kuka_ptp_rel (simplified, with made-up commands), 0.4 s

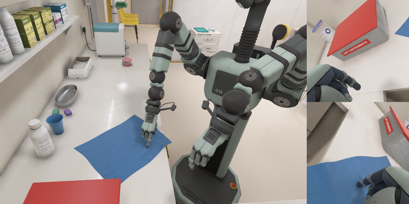R joints 144 10 3 124 -7 13 -28, 484 -163 12, 1 1 -100, 92 38 1, 50, tips 12 -4 105, 13 82 106, 5 37 62, -9 34 55. L joints 152 2 23 100 17 -16 -1, 564 90 155, -1 -1 -100, -99 12 1, 33, tips 13 -8 104, 12 -71 105, 5 -36 62, -9 -34 56. Torso joints 701. Camera 942 208 610, -65 -52 -56, -64 76 4

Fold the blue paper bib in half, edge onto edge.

R: PTP_REL {A1 4.56, A2 0.21, A3 -0.45, A4 0.98, A5 0.12, A6 -3.55, A7 0.19}
R: GRIP(35.0)
R: SET_thumb({thumb_x -0.1, thumb_y 1.3, thumb_z -0.5})
R: SET_index({index_x 0.0, index_y -0.8, index_z -0.3})
R: SET_middle({middle_x 0.0, middle_y 0.0, middle_z -1.8})
R: SET_ring({ring_x 0.0, ring_y 0.0, ring_z -0.9})
L: PTP_REL {A1 0.14, A2 0.03, A3 0.03, A4 0.17, A5 0.02, A6 0.06, A7 0.04}
